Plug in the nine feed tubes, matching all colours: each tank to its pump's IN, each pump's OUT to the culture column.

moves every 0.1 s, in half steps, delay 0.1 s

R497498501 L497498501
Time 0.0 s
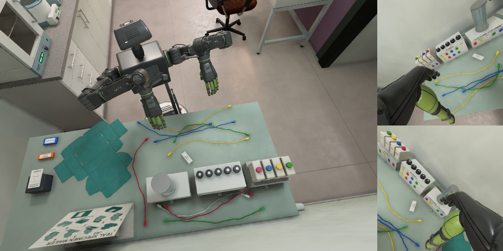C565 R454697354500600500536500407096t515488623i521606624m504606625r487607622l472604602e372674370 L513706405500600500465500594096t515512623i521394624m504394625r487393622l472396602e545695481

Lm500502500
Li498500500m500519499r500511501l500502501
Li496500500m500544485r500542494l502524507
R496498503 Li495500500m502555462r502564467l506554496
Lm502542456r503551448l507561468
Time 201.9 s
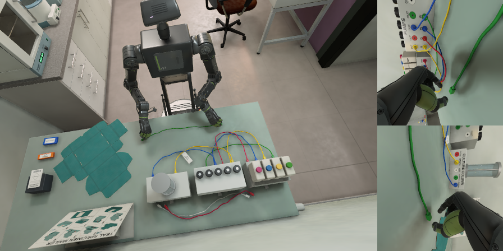C565 R404785362445572457562501422014t515527625i515567626m506543574r490540566l479539560e376764464 L538784385569572506491500600014t515473624i515433625m506457574r490460566l478461560e535767472

R501508502499510498500 L502508499
R501516502499518498500 L502516499500498500500
R499520502500520500500 L502522501
R500520500500516500500 L500524500
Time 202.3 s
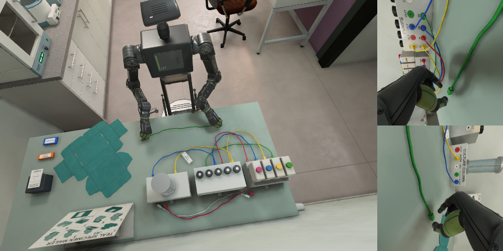C565 R404788362442572462555500417014t515527625i515567626m506543574r490540566l479539560e381765465 L538787384569572507490500600014t515473624i515433625m506457574r490460566l478461560e535767472

R500522500500508500500 L500524500
R499522502 L500522500
R499514502 L499514502
hold
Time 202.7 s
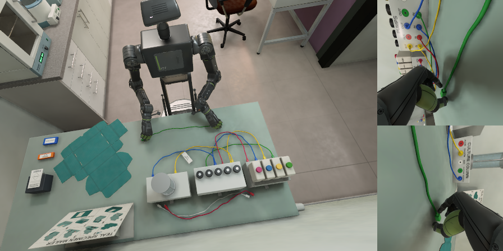C565 R404792362440572465550500414014t514527625i515567626m506543574r490540566l479539560e385766466 L539792384569572507490500600014t515473624i515433625m506457574r490460566l478461560e534767473

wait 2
Rt501505500i501494500 Lt500495500i500504500
hold
Rt501506500i501493500
Rt501505500i501492500 Lt501495500i501505500
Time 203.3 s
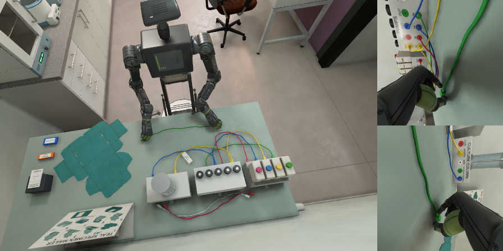C565 R404792362440572465550499414011t514528625i515566626m506543574r490540566l479539560e386766467 L538792384569572507490500600011t514471624i515434625m506457574r490460566l478461560e534767473

Rt500505500i500492499 Li501505500
Rt500505500i501491499 Lt501496500i501506500
Rt500501500i501494499 Lt500496500i501507500
Rt501506498i502491497m500500499r500500499l500500499 Lt500496500i501507500
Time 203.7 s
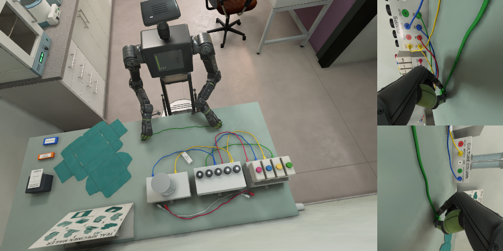C565 R404792362440572465550499414003t515534625i515560626m506543574r490540566l479539560e386766467 L538792384569572506490500600004t515466624i515437626m506457574r490460566l478461560e534767473

Rt502511496i503486495m500500497r500500497l501500497
Rt502516494i503483493 Lt500495498i501508497r500500499
Rm500500497r500500497 Lt501490496i502513495m500500497r500500497l501499498
Rm500500497r500500497l501500497 Lt502485494i503517493
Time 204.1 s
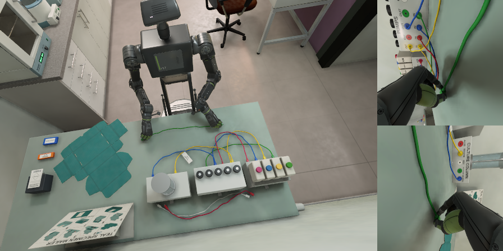C565 R404792362440572464550499414001t515535624i516558626m506543572r490540564l479539557e386766467 L538792384569572506490501600001t515464625i515440627m506457574r490460566l478461560e534767473

Ri503484494m500500497r500500497 Li503516494r500500497l501499497
Rm500500497r500500497 Lm501500497r500500497
Rm500500497r500500497l500500498 Lr500500497l500500498
Lm500500497r500500497l500500498
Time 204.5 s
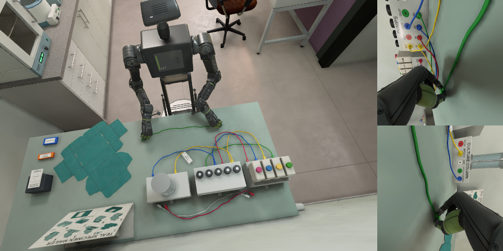C565 R404792362440572464550499414001t515535624i516557626m506544569r490540561l480539555e386766467 L538792384569572506490501600000t515463624i516441626m506457571r490460563l479460557e534767473

Rm500500497r500501497l500501498 L500502500m500500497r500500497l500500498
R501488496t503522492i504477490m500500497 L500488500t503479492i504523491m500500497l500499498
R504460487t503526489i505472487l500501499 L498460501502502501500t503475489i505527488m500500497r500499498l500499498
R508430473500496500500t503523491i504475489m500501498r499501499l500501499 L498430499500506500500t503477491i504524490m500500497r500499498l500499498
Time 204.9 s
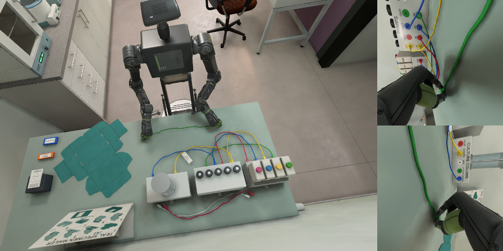C565 R404790362440572465550500414000t515535624i516557626m506544564r491541557l479540552e386766466 L538790384569572507490500600000t515463624i516441626m507456567r490460559l478459554e534767473

R509414467500492500500t502516495i503483494 L496414501500510500500t502485495i503516494m500500497r500499498l500499498e515496477
R514406464500488500500t502513496i502487495r499501499l500501499 L492406500500516500500t502488496i502513496m500499498r500499498l500499498e519494470
R523404463500482500500r500502499 L486404498501522498500t502486496i502514495e518492466
R531410463500476500500 L479406486501528498500t502484494i502517493m500499499r500498499
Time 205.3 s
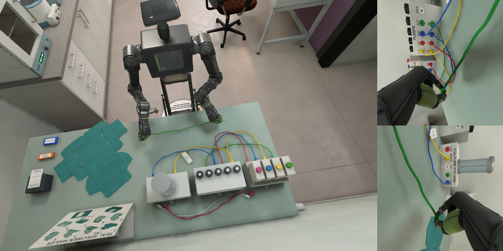C565 R407771354443572460557499418001t515535624i517557626m506545563r490542556l478541551e385767453 L537771384569572499501500600000t515463624i516441626m507456563r490459556l478458551e537767469

R536422462500474500500 L471412469502534501500t502486495i502515494
R537432463502472501500 L465418453502536501500t502488496i502513496
R539440463500472500500 L462424444500536500500i502513496
R536452467500472500500t502515495i502485495e509482440 L462432435500536500500t502485495i503516495
